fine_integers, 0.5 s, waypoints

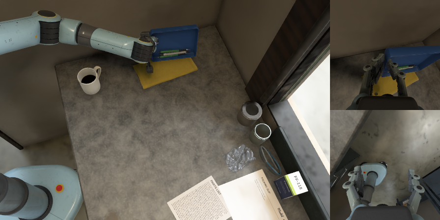R 516 -241 133, 0 0 -100, 0 -100 0, 104. L 307 786 154, -23 71 -67, 89 44 15, 5. Camera 669 119 1131, -16 38 -91, 90 44 3
51560,-24067,13291,31406,-2,-12,10400,30741,78610,15372,-12100,-20944,-7181,464

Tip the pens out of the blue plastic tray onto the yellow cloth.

51571,-24066,13285,31414,0,-4,10400,29519,75954,15258,-10863,-17904,-8225,11
